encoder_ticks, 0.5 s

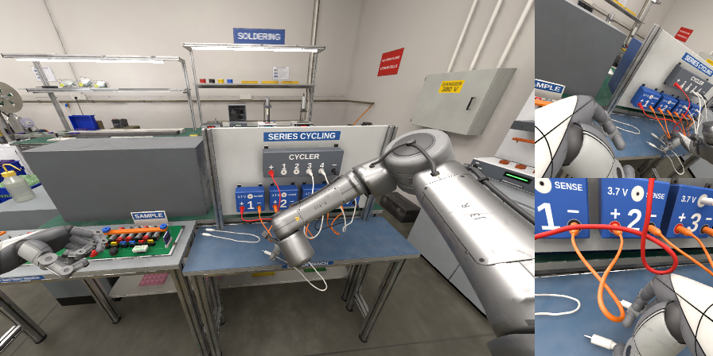R joints 101 41 -114 109 -139 59 -23, 630 -75 794, 25 40 -88, 84 -54 0, 11, tips 17 31 122, 18 71 124, 7 47 80, -11 44 72. L joints 3 53 30 111 -73 81 -144, 441 339 1022, -11 -88 -47, -99 8 9, 11, tips 17 -31 122, 18 -70 123, 7 -47 80, -11 -43 71. Torso joints 611. Base. Camera 146 -5 1341, 90 -7 -44, -8 -100 0
3195,2510,751,3291,465,2719,1787,11,17,31,122,18,71,124,7,47,80,-11,44,72,2080,2656,2384,3306,1222,2972,409,11,17,-31,122,18,-70,123,7,-47,80,-11,-43,71,611,0,0,2048

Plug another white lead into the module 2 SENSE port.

3173,2479,756,3256,450,2719,1788,7,17,33,122,19,69,123,7,48,80,-11,44,71,2080,2656,2384,3306,1222,2972,408,11,16,-32,122,18,-70,123,7,-47,81,-11,-43,71,611,0,0,2048
